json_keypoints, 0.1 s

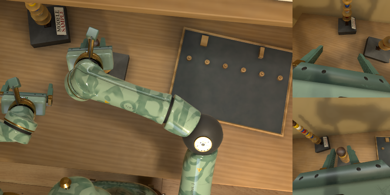R 626 53 311, 70 11 -71, 15 -99 0, 36. L 503 249 218, 64 24 -73, 8 -97 -24, 110. Base. Camera 323 -120 1154, 19 2 -98, 10 -100 0
{"right": {"points": [542.0, 40.5, 395.8, 621.5, 81.0, 310.8, 630.2, 25.4, 311.0]}, "left": {"points": [426.6, 220.4, 305.5, 508.6, 185.9, 202.0, 498.1, 311.6, 233.4]}, "base": [0.0, 0.0, 0.000]}

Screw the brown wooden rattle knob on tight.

{"right": {"points": [558.2, 3.7, 395.0, 610.3, 75.7, 309.6, 643.3, 30.0, 309.8]}, "left": {"points": [426.9, 219.9, 305.4, 508.8, 185.6, 201.9, 498.3, 311.3, 233.5]}, "base": [0.0, 0.1, 0.000]}
